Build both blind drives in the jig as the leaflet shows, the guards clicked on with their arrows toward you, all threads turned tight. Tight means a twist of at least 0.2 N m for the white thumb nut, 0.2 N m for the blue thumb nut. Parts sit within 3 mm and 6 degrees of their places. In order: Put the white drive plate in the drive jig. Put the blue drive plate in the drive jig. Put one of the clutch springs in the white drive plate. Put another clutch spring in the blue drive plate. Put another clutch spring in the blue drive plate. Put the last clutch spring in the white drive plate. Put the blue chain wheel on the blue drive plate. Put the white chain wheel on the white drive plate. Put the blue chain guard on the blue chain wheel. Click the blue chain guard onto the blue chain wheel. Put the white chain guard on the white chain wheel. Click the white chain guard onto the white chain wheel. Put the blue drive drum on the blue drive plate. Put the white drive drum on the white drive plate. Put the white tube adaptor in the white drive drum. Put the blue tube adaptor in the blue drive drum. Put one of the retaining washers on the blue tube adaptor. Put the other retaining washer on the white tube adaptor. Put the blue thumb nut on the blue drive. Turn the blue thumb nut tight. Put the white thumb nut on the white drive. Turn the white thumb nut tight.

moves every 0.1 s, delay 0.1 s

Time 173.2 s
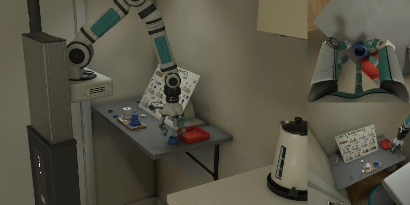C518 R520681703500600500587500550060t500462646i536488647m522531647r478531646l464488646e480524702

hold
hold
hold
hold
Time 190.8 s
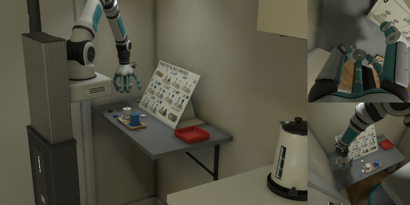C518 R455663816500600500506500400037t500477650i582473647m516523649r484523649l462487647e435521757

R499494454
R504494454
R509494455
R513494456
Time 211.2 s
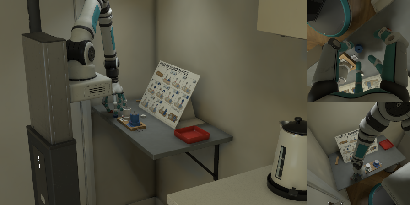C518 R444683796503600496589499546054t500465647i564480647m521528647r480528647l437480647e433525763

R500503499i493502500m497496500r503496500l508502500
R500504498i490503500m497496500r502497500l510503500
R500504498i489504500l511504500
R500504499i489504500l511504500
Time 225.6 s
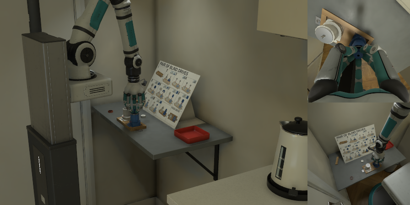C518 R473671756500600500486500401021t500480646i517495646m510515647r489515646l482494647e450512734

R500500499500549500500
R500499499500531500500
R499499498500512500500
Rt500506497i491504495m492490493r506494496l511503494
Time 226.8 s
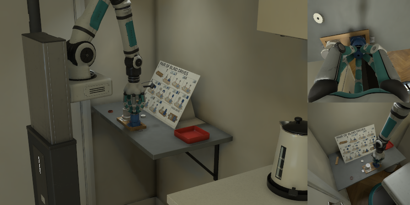C518 R473671756500600500442500418025t500478646i519493647m512516647r488516647l480494647e451512734

Rt500496500i504499499m502503499l496499499
Rt500498500i503499500l497499500
Ri503499500m502503500r499502500
R500499499500496500500m502502500
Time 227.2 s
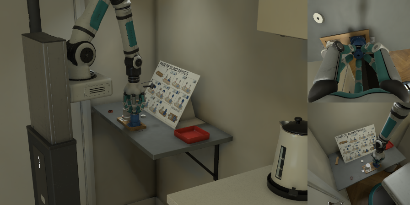C518 R473671756500600500443500418031t500475646i523493646m513519646r486519646l476493647e451512734

R500499499500478500500
R500499498500459500500
R499499498500449500500
R499499499500447500500r500501500
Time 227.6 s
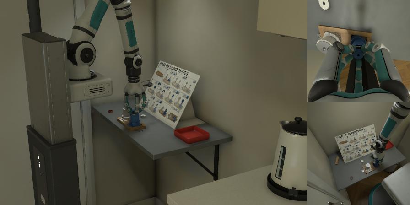C518 R473671756500600499489499401033t500475646i524492646m515520646r486519646l476492647e451512734

R500499499500447500500
R500499499500448500500
R500500498500448501500
R500500498500447501500
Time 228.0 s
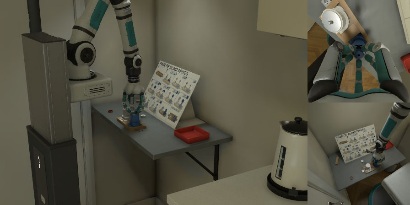C518 R473671756500600499562499422034t500475646i524492646m515520646r486520646l476492647e451512734

R500499499501447500500
R500499499501447500500
R500499498500447500500
R500499498500447500500
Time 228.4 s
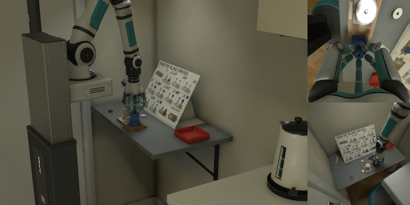C518 R473671756500600500600500498034t500475646i524492646m515520646r486520646l476492647e451512734

R500499499500447500500
R500499499500447500500
R499500499500447500500
R499500498500447500500
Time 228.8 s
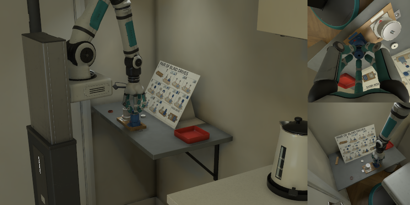C518 R473671756500600500578500562034t500475646i524492646m515520646r486520646l476492647e451512734

R500499498500447500500
R500499499500447500500
R500499499500448500500
R500499499500448500500
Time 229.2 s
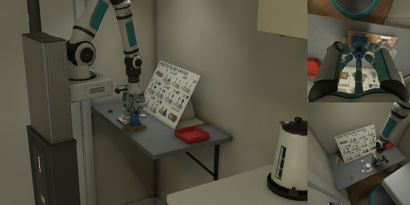C518 R473671756500600500512500599034t500475646i524492646m515520646r486520646l476492647e451512734

R500499499500447500500
R500499498500447500500
R500500498500447500500
R500500499500447500500
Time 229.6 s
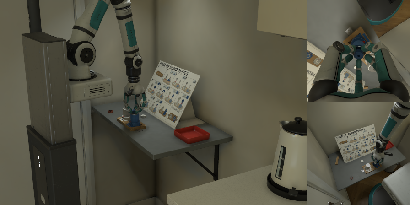C518 R473671756500600500431500573034t500475646i524492646m515520646r486520646l476492647e451512734

R500499499500447500500
R499499499500447500500
R499499498500447500500
R500499498500447500500
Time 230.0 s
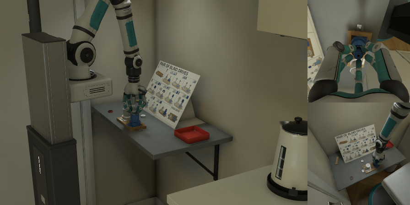C518 R473671756500600499400500503034t500475646i524492646m515520646r486520646l476492647e451512734

R500499499500447500500
R500499499501452500500
R500499499501471500500
hold
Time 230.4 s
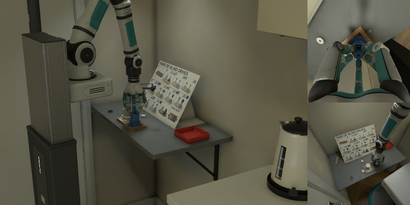C518 R473671756500600500413500451034t500475646i524492646m515520646r486520646l476492647e451512734

R500500498500499500500
hold
hold
R499499499t500501500i499500500m499499500r501498500l502501500
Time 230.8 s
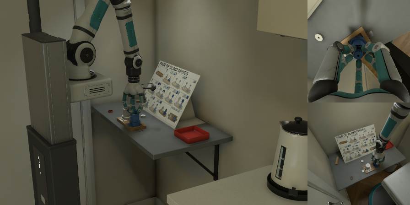C518 R473671756500600500413500450034t500475646i524492646m515520646r486520646l476492647e451512734

Rt500504500i496501500m497496500r502496500l505501500
hold
Rt500504500i496501500m497496500r503496500l505502499
Rt500499500i496502500m497496500r503496500l506502499
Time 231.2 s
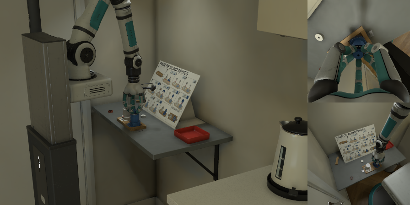C518 R473671756500600500413500450026t500478646i520493646m512517647r488517647l480493647e451512734

Ri496502500m497496500r503496500l501500500
Ri495502500m499498500r500500499
Rt500503499i497501498m498497498r503497498l505502498
Rt500507497i492503495m495493495r505493495l510504495
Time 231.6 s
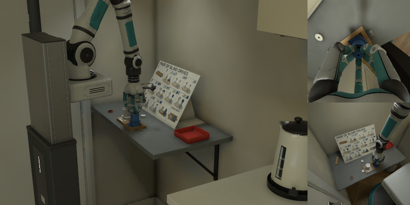C518 R473671756500600500413500450024t500477646i518494647m511515647r488516647l480493647e451512734

Rr506492496
R500499499500505500500
R500499499500524500500t500505498r505493496
R500499499500543500500
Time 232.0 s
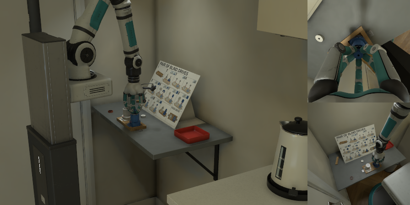C518 R473671756500600500407500464022t500479646i518494646m511514646r489515647l481494647e451512734

R500499498500551500500t500506498i492503495m494494495r505492495l510502495
R500499498500552500500i491504495m493493495r506491495l511502494
R500499498500553500500t500507497i490504494m492492494r507490494l513503493
R500499498500553500500t500508496i489505494m492491494
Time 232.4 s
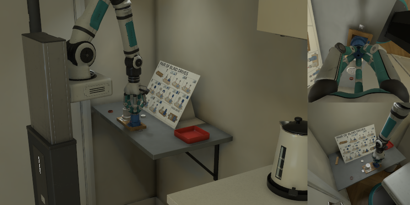C518 R473671756500600500408500538022t500479646i518494646m511514646r490515646l482494647e451512734

R499499498500553500500
R499499499500553500500
R499499499500553500500
R500499498500553500500
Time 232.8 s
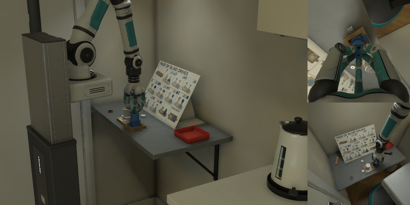C518 R473671756500600500461500592021t500480646i518494646m511514646r490515646l482494646e451512734

R500499498500553500500
R500499498500553500500
R499500498500553500500
R499500498500553500500
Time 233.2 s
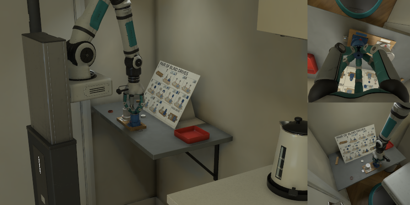C518 R473672756500600500546500589021t500480646i518494646m511514646r490515646l482494646e451512734

R499499498500553500500
R500499498500553500500
R500500498500553500500i490504495m491492494r508490493l513502494
R500500499500553500500
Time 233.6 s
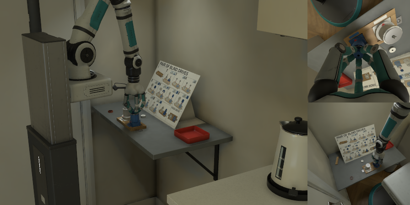C518 R473672756500600500592500539021t500480646i518494646m511514646r490515646l482494646e451512734

R499499499501553500500
R499499498501553500500
R499499498500553500500
R500500499500553500500
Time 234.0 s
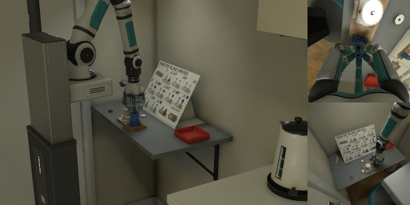C518 R473672756500600500589500454021t500480646i518494646m511514646r490515646l482494647e451512734

R500500499500553500500
R500499499500553500500
R499499499500553500500
R499499499500553500500
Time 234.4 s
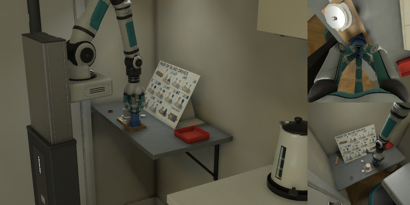C518 R473672756500600499531499405021t500480646i518494646m511514646r490515646l482494647e451512734

R500499498500553500500
R500500498500553499500
R500499499500553499500
R499499499501546500500
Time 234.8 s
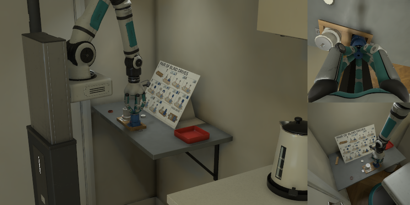C518 R473672756500600499464499407021t500480646i518494646m511514646r490515646l482494647e451512734

R499499499501527500500
R500499498500509500500
Rt501506497i493504497m493494496r506492495l510502495
Ri494504497m494495497r505493496l509501496
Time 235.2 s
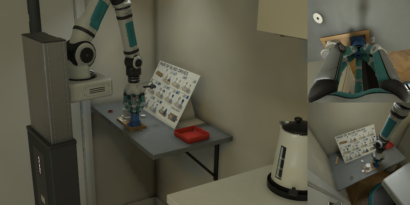C518 R473672756500600500442500418021t500480646i518494646m511514646r490515646l482494647e451512734

Rt500504498i496502498m496497498r503495497l506501497
Rt500501499i499500499m499499499r501499499l501500499
Rt500499500i500499500m500500499r500500499l499500500
Rr500501500
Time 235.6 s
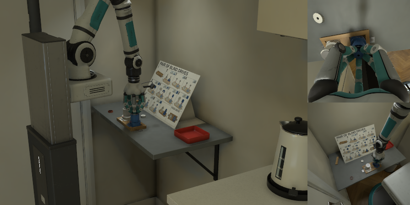C518 R473672756500600500443500418024t500479646i519494647m512515646r489516646l481494647e451512734

Rt500499500i501500500m500501500
Rt500499500m501501500r500501500l499500500
Rt500497500i503499500m502503500r498502500l497499500
hold
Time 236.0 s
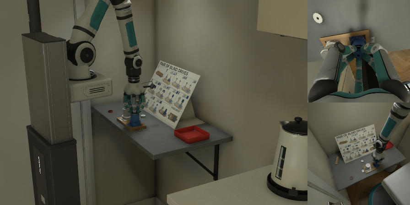C518 R473672756500600500443500418028t500476646i521493647m513517646r488517646l479493647e451512734

Rt500499500r498502500
Ri502499500m501502500r498502500l498499500
R500499499500494500500m501502500
R500499499500474500500r499502500
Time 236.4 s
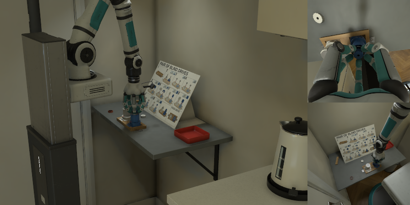C518 R473672756500600500449500414032t500476646i523492647m514519646r486519646l477492647e451512734

R499499499500456500500t500499500
R499499499500448500500
R500499498500447500500
R500499498500447500500
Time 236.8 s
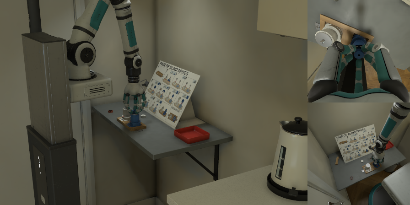C518 R473672756500600499523499403034t500475646i523492647m515520646r486520646l477492647e451512734

R500500499501448500500
R500500499500447501500
R500499498500447500500
R500499499500447500500
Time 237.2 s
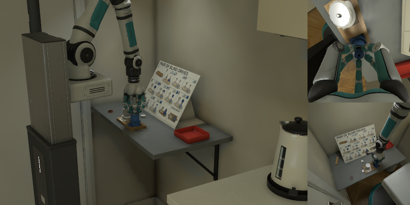C518 R473672756500600500579500439034t500475646i523492647m515520646r486520646l477492647e451512734

R499499499500447500500
R500499499500447500500
R500499498500447500500
R500499498500448501500
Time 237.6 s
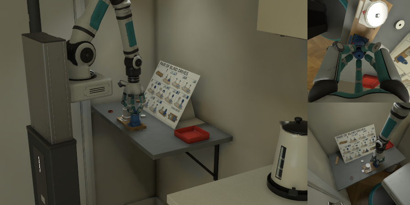C518 R473672756501600500599500512034t500475646i523492647m515520646r486520646l477492647e451512734

R500499499500448501500
R500499499500447500500
R500499499500447500500
R499499498500447500500
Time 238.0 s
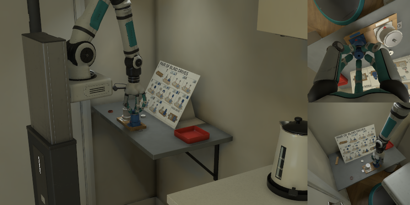C518 R473671756500600500562500578034t500475646i523492647m515520646r486520646l477492647e451512734

R500499498500447500500
R500499499501447500500
R500499499500447500500
R500500498500447500500
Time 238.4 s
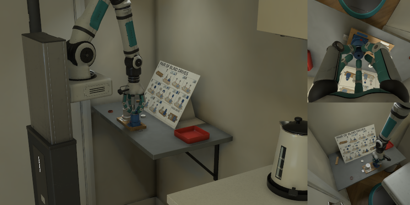C518 R473671756500600500489500599034t500475646i523492647m515520646r486520646l477492647e451512734

R500500499500447500500
R500499499500447500500
R499499499500447500500
R499499498500448500500
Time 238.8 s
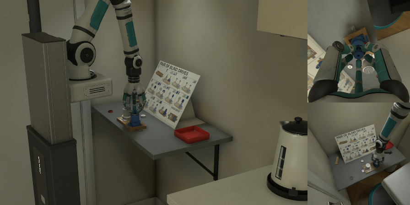C518 R473671756500600500422500562034t500475646i523492647m515520646r486520646l477492647e451512734

R500499498500448500500
R500499499500447500500
R500499499500447500500
R500499499500447500500
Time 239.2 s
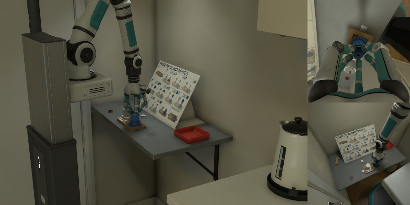C518 R473671756500600499402500480034t500475646i523492647m515520646r486520646l477492647e451512734

R500499498501455500500
R500499498501475500500
hold
hold
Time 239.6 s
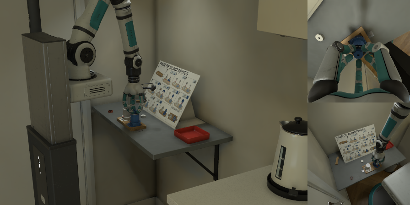C518 R473671756500600500413500450034t500475646i523492647m515520646r486520646l477492647e451512734

Ri499500500r500499500l502501499
Rt500503500i496502500m498497500r502497500l505502499
Rt500504500i495502500r502496500
Ri495502500m497497500r503496500l504502500
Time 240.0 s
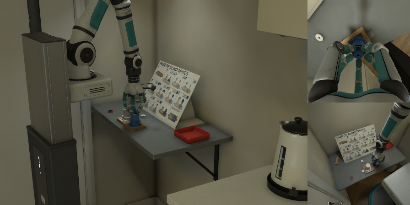C518 R473671756500600500413500450028t500478646i520494647m513518646r487518647l480493646e451512734

Rt500504500i495502500m497497500r503496500l499500500
Rt500504500i495502500m497497500r503496500l499500500
Rt500499500i499500499m498496500r500499500
Rm497496500r500500499
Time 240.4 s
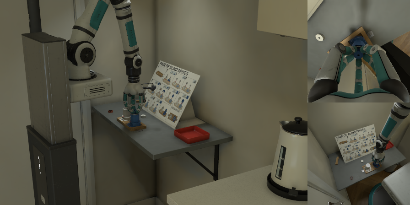C518 R473671756500600500413500450024t500479647i518494648m511516647r488516647l479493647e451512734

R499500499t500503499i494502498m499498499r503496498l504501499
Rt500508497i490504495m496495496r506492495l508503496
R500500499500501500500i488504495m495493495r507491495l509503496
R500500499500517500500t500507497i488504494m495493495l509503496
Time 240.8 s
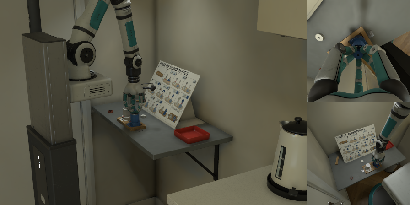C518 R473671756500600500413500451022t500480646i518495647m510514646r489515646l481494646e451512734

R499499499500538500500
R499499499500550500500r506491495l508502496
R500499499500553500500t500508496i487504493m494492495r507490494l509503495
R500499499500553500500t500509495i486504492m493491494r508489493l511503494
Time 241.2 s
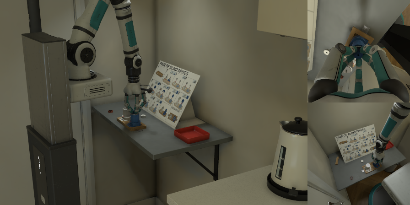C518 R473671756500600500401500514021t500480646i517495647m510514646r489515646l481494646e451512734

R500499498500553500500
R500499498500553500500t500509496i486505492r507488493
R500499498501553500500
R500499499501553500500
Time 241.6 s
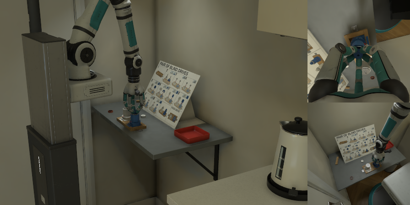C518 R473671756500600500448500585021t500480646i517495647m510514646r489515646l481494646e451512734

R500499499500553500500
R500500498500553500500
R499500498500553500500
R499499498500553500500
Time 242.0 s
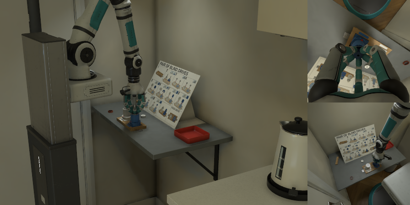C518 R473671756500600500523500597021t500480646i517495647m510514646r489515646l481494646e451512734

R499500498500553500500
R500500498500553500500
R500500498500553500500
R499500498501553500500
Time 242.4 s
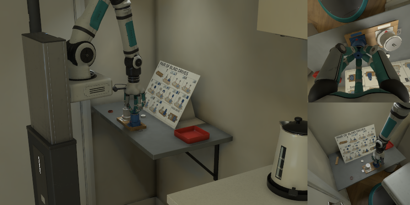C518 R473671756500600500585500553021t500480646i517495647m510514646r489515646l481494646e451512734

R499500498501553500500
R499500498500553500500m494491495l510504495
R500500498500553500500
R500500498500553500500
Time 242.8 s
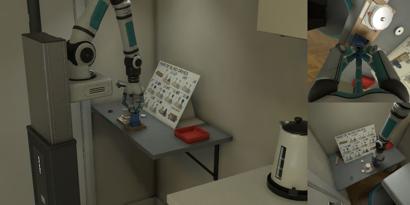C518 R473671756501600500599499488021t500480646i517495647m510514646r489515646l481495646e451512734

R499500498500553500500
R499500498500553500500
R499500498501553500500
R499500498501553500500
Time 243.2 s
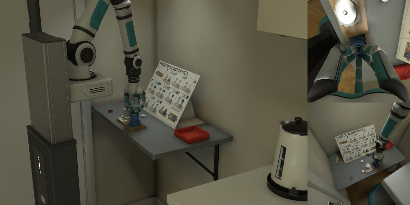C518 R473672756500600500554500416021t500480646i517495647m510514646r489515646l481495646e451512734

R499500499500553500500
R499500499500553500500
R499500499500553500500
R500500498500553500500
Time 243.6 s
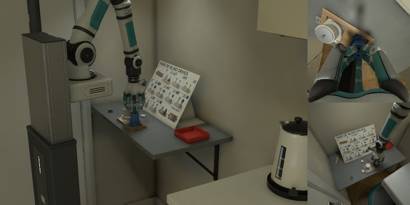C518 R473672756500600500479500402021t500480646i517495647m510514646r489515646l481495646e451512734

R500500499500550500500
R499500499500533500500i485504492m494492495r508488493
R499499499500513500500
hold
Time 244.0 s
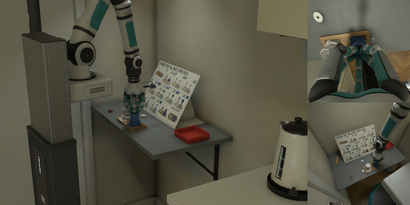C518 R473672756500600499443500418021t500480646i517495647m510514646r490515646l481495646e451512734

hold
Rt500507496i488503494m495494496r506490494l508503496
Rt500503499i495501498m498498499r502496498l503501499
Rt500499500i501500500m501500500r500501500l499500500
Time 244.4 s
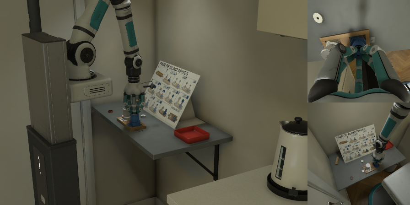C518 R473672756500600499443500418022t500480646i518495647m510515646r489516647l480495646e451512734

hold
Rt500499500m500501500r499501500l499500500
Ri500500499m500501500l499500500
Rt500497500i502499500m501502500r498502500l497499500
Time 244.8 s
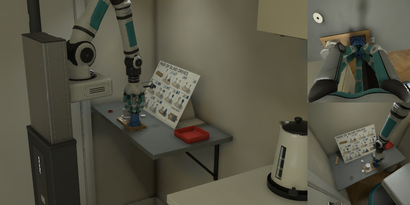C518 R473672756500600499443499418025t500478647i519494647m512516647r488517647l479494646e451512734

Rt500496499i503499499m502503499r498503499
Rr498502500
Rt500499500i503499500m502503500r498502500
R500500498501498500500i503499500
